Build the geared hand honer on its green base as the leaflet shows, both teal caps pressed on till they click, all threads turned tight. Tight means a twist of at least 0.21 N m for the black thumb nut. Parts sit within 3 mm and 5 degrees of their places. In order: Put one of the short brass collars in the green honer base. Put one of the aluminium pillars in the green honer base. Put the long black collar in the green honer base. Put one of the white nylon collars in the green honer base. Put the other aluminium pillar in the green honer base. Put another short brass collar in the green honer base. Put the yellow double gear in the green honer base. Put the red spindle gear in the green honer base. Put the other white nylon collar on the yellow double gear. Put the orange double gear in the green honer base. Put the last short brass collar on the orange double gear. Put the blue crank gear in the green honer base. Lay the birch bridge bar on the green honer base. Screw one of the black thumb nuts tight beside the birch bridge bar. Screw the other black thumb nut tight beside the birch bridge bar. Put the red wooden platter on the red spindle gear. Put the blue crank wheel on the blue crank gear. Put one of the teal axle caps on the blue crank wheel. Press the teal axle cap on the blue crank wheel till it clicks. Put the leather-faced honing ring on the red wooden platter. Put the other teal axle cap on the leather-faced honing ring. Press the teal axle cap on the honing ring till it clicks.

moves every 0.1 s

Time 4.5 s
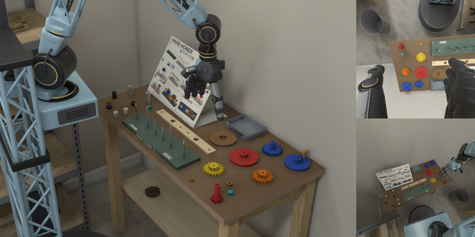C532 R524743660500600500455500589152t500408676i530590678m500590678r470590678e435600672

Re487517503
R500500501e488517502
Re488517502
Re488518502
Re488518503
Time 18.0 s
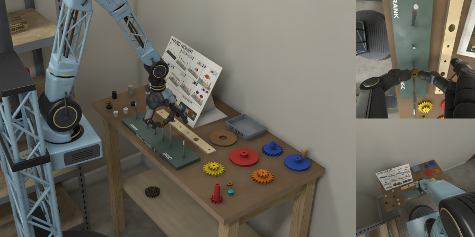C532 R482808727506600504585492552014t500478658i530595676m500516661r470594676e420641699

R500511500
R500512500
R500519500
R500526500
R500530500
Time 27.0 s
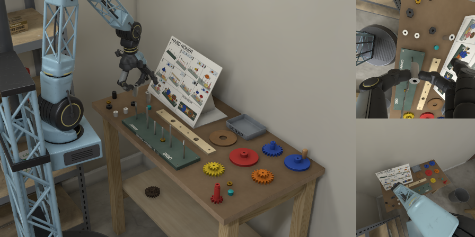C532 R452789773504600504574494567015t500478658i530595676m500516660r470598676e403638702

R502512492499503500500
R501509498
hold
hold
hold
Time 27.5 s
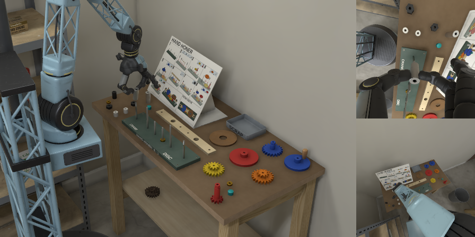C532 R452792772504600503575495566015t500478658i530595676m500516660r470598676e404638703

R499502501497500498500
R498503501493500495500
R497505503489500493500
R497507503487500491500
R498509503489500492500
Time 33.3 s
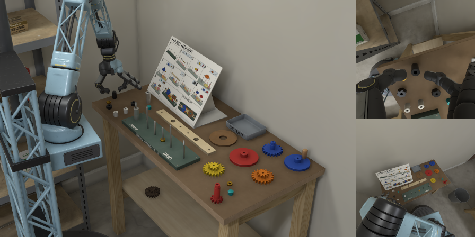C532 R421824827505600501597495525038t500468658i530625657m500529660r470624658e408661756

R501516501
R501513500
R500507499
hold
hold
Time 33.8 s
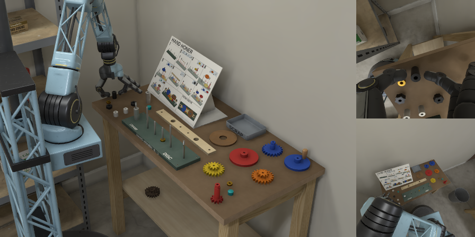C532 R421828827505600501597495524038t500468658i530625657m500529660r470624658e408664760

hold
Rt500502500m500498500
Rt500505500m500494500
Rt500509500m500491500
Rt500511500m500489500
Rt500510500m500494500
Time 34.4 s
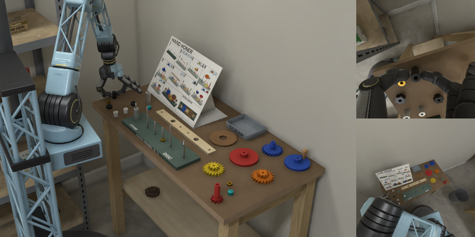C532 R421828827505600501597495525020t500477658i530625657m500520661r470624658e408664760

Rt500508500m500494500
Rt500496499m500497498
Rt500497498i500497502m500492496r500498501
Rt500500496i500493506m500488493r500494505
Rt500504497i500493506r500491507
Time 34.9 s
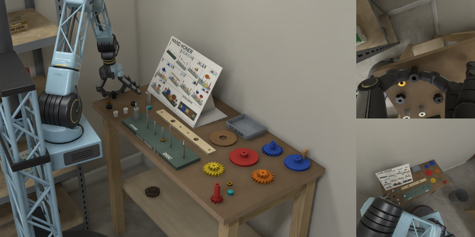C532 R421828827505600501597495525016t500476657i530621660m500515658r470617663e408664760

R500498500t500508497i500492506m500490496r500492506
R500493500i500492506m500491497r500495504
R501485499500499500500i500492506r500498501
R503472495500498500500i500492505m500490496
R507462488500498500500i500492505m500489495r500499500
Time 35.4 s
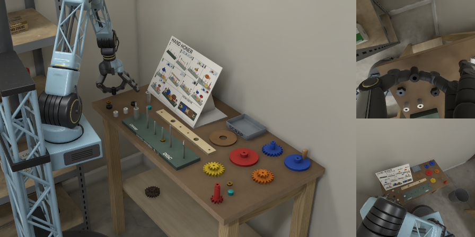C532 R422820826505600502596495526015t500477657i530609669m500516660r470608670e408661756

R514460475500497500500i500493505r500496503
R521465464500496500500i500492504r500493504
R526473456499496500500i500495503r500494503
R528479453499497500500i500500499r500499500
R529482451499497500500i500498501r500498501
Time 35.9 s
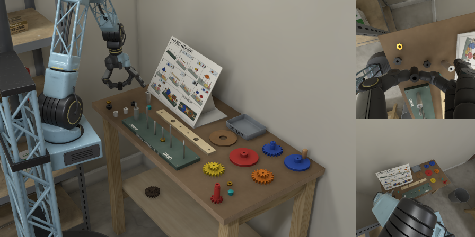C532 R433805806505600502595494532015t500477657i530602673m500516660r470603673e409648734

R530482451499497500500r500496502
R529482451499497500500i500495502
R529482452499497500500
R529482451499497500500r500497501
R529481451499497500500i500497501
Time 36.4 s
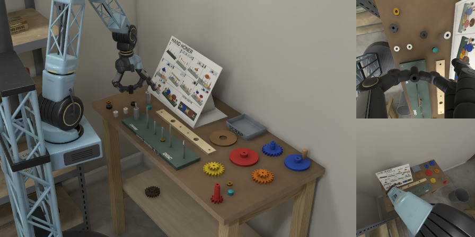C532 R448796781505600503593494538015t500477657i530597675m500516660r470597675e408641713

R528481451499497500500
R528481452499497500500r500498501
R528482452499497500500
R527484455499497500500
R522492463499497500500
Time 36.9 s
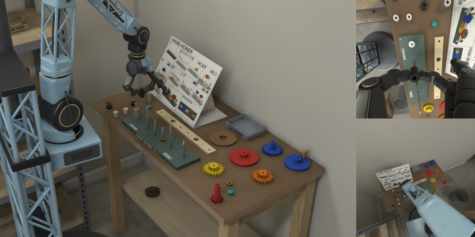C532 R462787757505600503590495543015t500477657i530595676m500516660r470595676e401637696

R516501473499497500500
R510509485
R505513493
hold
R500504500
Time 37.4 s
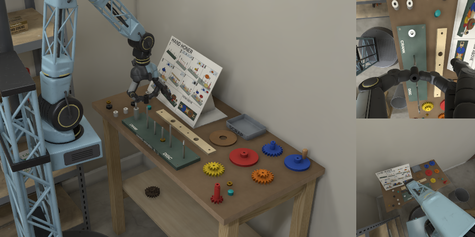C532 R465791751504600502589495545015t500477657i530594676m500516660r470595677e403637696

hold
hold
hold
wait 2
R499499501
hold
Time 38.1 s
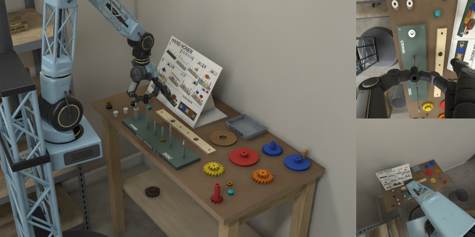C532 R465791751504600502589495545015t500477657i530594676m500516660r470595677e403637696

hold
hold
R502506500
R502511501
R502513501500500501500
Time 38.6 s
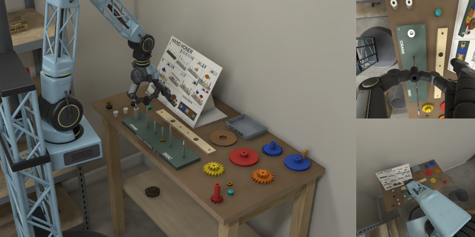C532 R466794752504600502589495545015t500477657i530594676m500516660r470595677e405637698

R501511501
R501511500
R501512500
R501516500
R500522500
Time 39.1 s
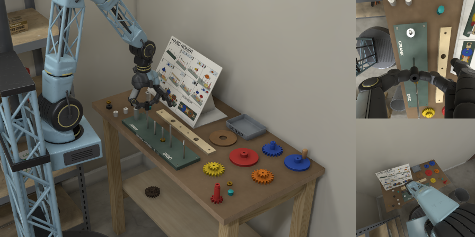C532 R466801752504600502589496545015t500477657i530594676m500516660r470595677e410639702

R500528500
R500531500
R500532500
R501532500
R501530500
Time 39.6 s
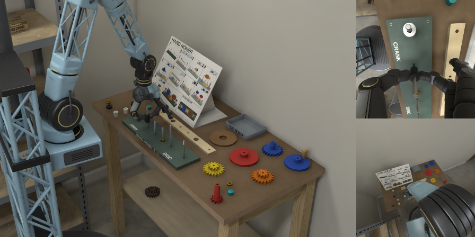C532 R466817752503600502589496545015t500477657i530594676m500515660r470595677e422644713

R500527500
R500520500
R500513500
hold
hold
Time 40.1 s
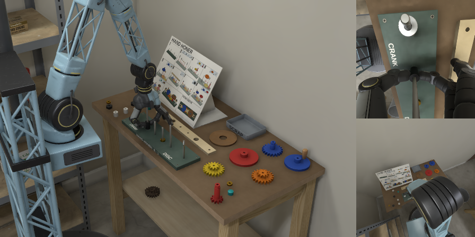C532 R466824752504600502589496545015t500477657i530594676m500515660r470595677e429648719

hold
Rt500504498m500492496
Rt500501500m500497499
R500499500t500499500m500500501
Rm500501500
R500499500t500499500
R500498500m500501499
R500495500t500497500m500503500
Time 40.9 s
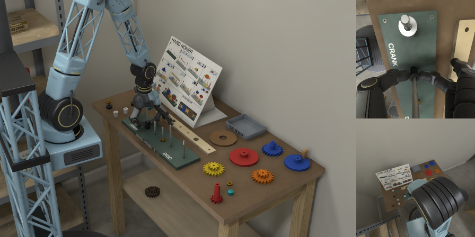C532 R466824752504600502589496545019t500475657i530594676m500517660r470595677e429648719

R500490500t500493500i500510495m500509500r500510495
R499478501500499500500t500488502i500519489m500512500r500517491
R497466504500497500500t500492501i500520489r500521487
R490460512500493500500t500497500i500519487r500519487
R484462522500488500500t500502499i500513490r500513490
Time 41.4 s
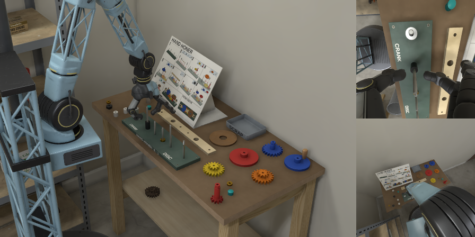C532 R464811754504600503587495549039t500466658i530615665m500529660r470615665e419642710

R478471533500482500500i500509493r500509493
R473482539500479500500r500505496
R469493543500477500500i500503498
R469499544500476500500r500501499
R469505543500474500500
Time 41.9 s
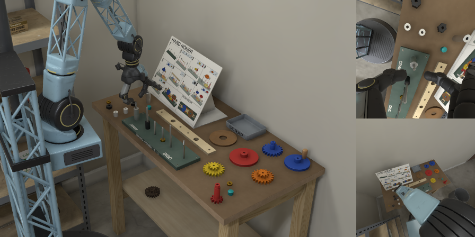C532 R451802774504600504563495577038t500468657i530624657m500529660r470624658e412641711

R470510543500473500500
R473521539500471501500r500502498
R478531533501470501500
R486538521501472500500
R492537511501477500500
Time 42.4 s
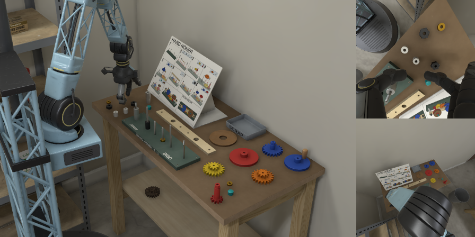C532 R439814792501600504518496598038t500468657i530624658m500529660r470623659e420648727

R496529504501484500500
R500519501501491500500
R500509499501496500500
hold
hold
